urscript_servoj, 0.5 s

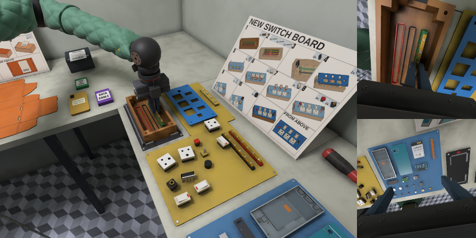R joints 92 60 -83 113 -86 97 -126, 703 -314 234, 0 0 -100, 0 -100 0, 110. L joints 80 66 -93 126 -100 82 -30, 599 308 36, 0 0 -100, 100 -1 0, 6. Torso joints 616. Base. Camera 459 -242 489, 28 69 -67, 90 -42 -6
servoj([1.6132, 1.0460, -1.4536, 1.9808, -1.4943, 1.6996, -2.2001]) # right
rq_move(0) # right
servoj([1.4031, 1.1567, -1.6241, 2.2061, -1.7540, 1.4383, -0.5162]) # left
rq_move(241) # left
set_torso([0.616])
set_base([0.000, 0.000, 0.0000])

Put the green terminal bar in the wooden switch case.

servoj([1.6121, 1.0459, -1.4542, 1.9807, -1.4953, 1.6986, -2.2002]) # right
servoj([1.4055, 1.1526, -1.6517, 2.2009, -1.7682, 1.4172, -0.5134]) # left
rq_move(255) # left
set_torso([0.617])
set_base([0.000, 0.000, 0.0004])
